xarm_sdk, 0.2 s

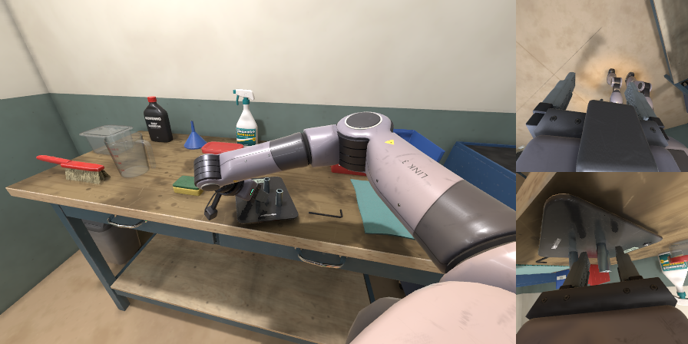R 540 -296 948, 26 -69 -68, 94 35 1, 48. L 484 369 1061, 0 0 -100, 0 -100 0, 94. Camera 135 -48 1290, 74 -46 -49, -53 -85 0
right.set_servo_cartesian([540.0, -295.9, 947.9, 179.5, 47.4, 110.4])
right.set_gripper_position(438)
left.set_servo_cartesian([484.2, 369.2, 1061.0, 179.9, 0.0, 0.0])
left.set_gripper_position(850)

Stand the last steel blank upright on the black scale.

right.set_servo_cartesian([535.1, -282.0, 973.1, 179.7, 47.6, 110.9])
